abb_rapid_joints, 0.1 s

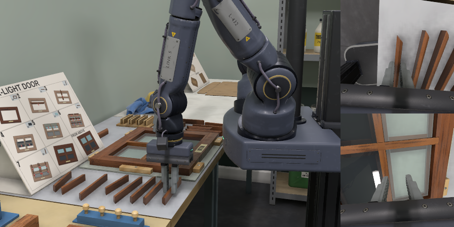R joints -37 45 -30 126 -25 10 140, 392 -138 60, 19 -4 -98, 96 -20 19, 34. L joints 8 35 -15 130 -52 13 -70, 315 288 22, 0 0 -100, 98 -18 0, 11. Torso joints 570. Base. Camera 200 1331 460, 11 -97 -22, -99 -11 -1
T_ROB_R: MoveAbsJ [-37.1,44.9,-29.7,125.5,-24.8,9.6,140.4], vmax, fine, tool0;
T_ROB_R: g_MoveTo 34.4;
T_ROB_L: MoveAbsJ [7.9,35.5,-15.4,130.4,-52.2,12.9,-69.7], vmax, fine, tool0;
T_ROB_L: g_MoveTo 10.8;
Set_torso [570.1];
Set_base [0.0,0.0,0.0];

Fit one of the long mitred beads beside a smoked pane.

T_ROB_R: MoveAbsJ [-37.3,43.8,-29.7,125.7,-24.8,10.6,140.1], vmax, fine, tool0;
T_ROB_R: g_MoveTo 19.4;
T_ROB_L: MoveAbsJ [8.3,34.3,-14.6,130.7,-51.7,13.9,-70.3], vmax, fine, tool0;
T_ROB_L: g_MoveTo 0.2;
